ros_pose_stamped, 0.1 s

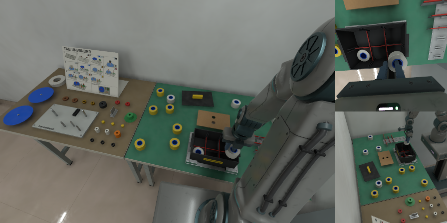R 357 -61 948, 0 0 -100, -6 -100 0, 20. Base. Camera 0 163 1571, 64 11 -76, 17 -99 0
pose: {position: {x: 0.3569, y: -0.0607, z: 0.9484}, orientation: {x: 1.000, y: -0.031, z: 0.002, w: 0.001}}
gripper: {position: 0.0195}
base: {forward: 0.0000, left: 0.0000, turn_left: 0.000}

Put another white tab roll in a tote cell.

pose: {position: {x: 0.3579, y: -0.0605, z: 0.9424}, orientation: {x: 1.000, y: -0.031, z: 0.002, w: 0.001}}
gripper: {position: 0.0184}
base: {forward: -0.0001, left: 0.0000, turn_left: 0.000}
